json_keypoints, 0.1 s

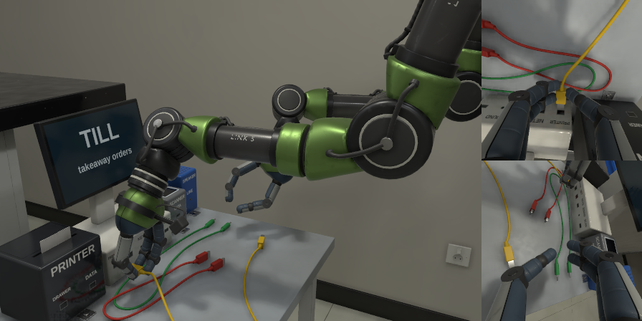R 500 55 86, 49 61 -62, 77 2 63, 16, tips 0 -17 145, 12 16 147, -12 16 147. L 562 301 45, 16 -5 -99, 4 100 -4, 8, tips 0 13 145, 12 -10 147, -12 -13 147. Base. Camera 98 821 461, 43 -84 -31, -89 -46 0
{"right": {"points": [440.7, -17.8, 160.2, 485.8, 55.1, 74.3, 513.4, 55.9, 97.0], "thumb": [0.0, -16.8, 145.4], "index": [11.5, 16.3, 146.8], "middle": [-11.5, 15.9, 146.6]}, "left": {"points": [542.5, 306.4, 163.4, 562.5, 314.9, 44.6, 561.3, 286.9, 45.6], "thumb": [0.0, 13.5, 145.2], "index": [11.5, -9.9, 146.5], "middle": [-11.5, -13.5, 147.2]}, "base": [0.0, 0.0, 0.000]}

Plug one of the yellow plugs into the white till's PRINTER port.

{"right": {"points": [441.3, -17.8, 160.0, 486.2, 55.0, 74.0, 514.1, 55.9, 96.9], "thumb": [0.0, -17.0, 145.5], "index": [11.5, 16.0, 146.8], "middle": [-11.5, 15.4, 146.9]}, "left": {"points": [555.4, 306.1, 163.7, 573.6, 311.0, 44.8, 572.7, 291.1, 45.5], "thumb": [0.0, -2.5, 138.2], "index": [11.5, 2.1, 141.5], "middle": [-11.5, 1.4, 141.3]}, "base": [0.2, 0.0, 0.000]}
